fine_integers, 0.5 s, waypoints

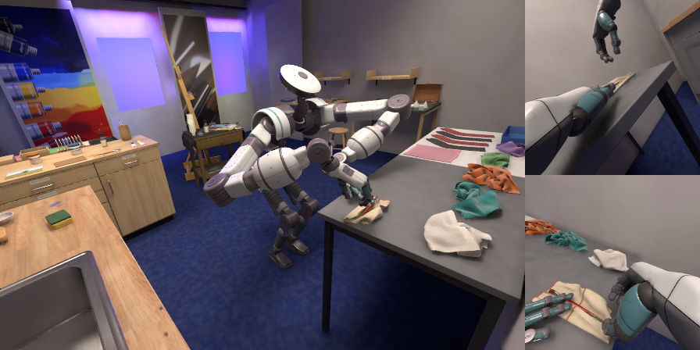R 690 -286 912, -6 31 -95, 99 16 -1, 40, tips 22 28 153, 30 88 155, 6 88 155. L 595 -106 755, 37 -20 -91, -79 44 -42, 35, tips 73 -128 92, 38 -177 119, 6 -190 126. Base. Camera 1107 -1068 1407, -72 57 -41, 65 76 -8
68995,-28577,91249,-18665,-21883,-2987,4019,2151,2752,15288,2987,8799,15479,562,8822,15455,59498,-10604,75521,-14528,24726,-5406,3544,7315,-12773,9200,3753,-17737,11938,606,-18976,12581,0,0,0

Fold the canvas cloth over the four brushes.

69046,-28680,91275,-18668,-21887,-2972,4068,2172,2787,15360,2980,8812,15509,541,8831,15378,59498,-10604,74321,-14481,24879,-5439,3550,7264,-12799,9191,3759,-17684,11986,607,-18977,12581,6,0,1
